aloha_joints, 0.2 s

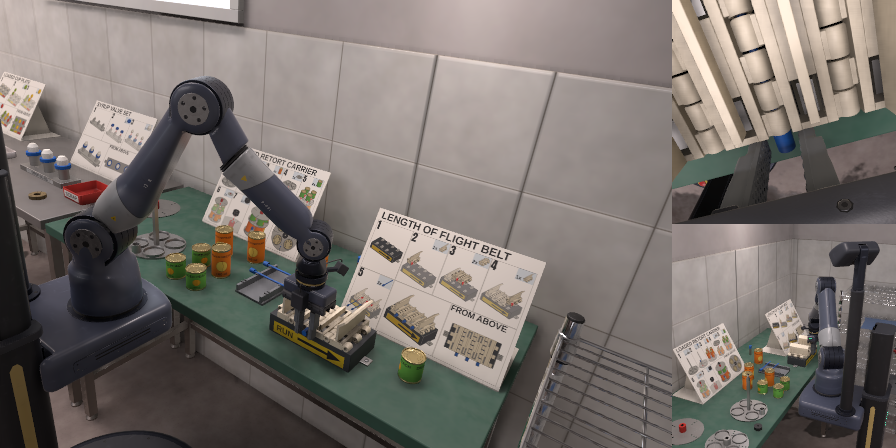R joints 61 41 90 -1 49 -60, 280 -395 63, -1 0 -100, 0 -100 0, 25. Torso joints 530. Base. Camera -426 -869 693, 79 48 -39, 56 -82 11
[1.058, 0.721, 1.564, -0.013, 0.858, -1.048, 0.23, 0.530, 0.000, 0.000, 0.000]

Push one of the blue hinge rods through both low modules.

[1.059, 0.722, 1.563, -0.010, 0.857, -1.051, 0.23, 0.530, 0.000, 0.000, 0.000]
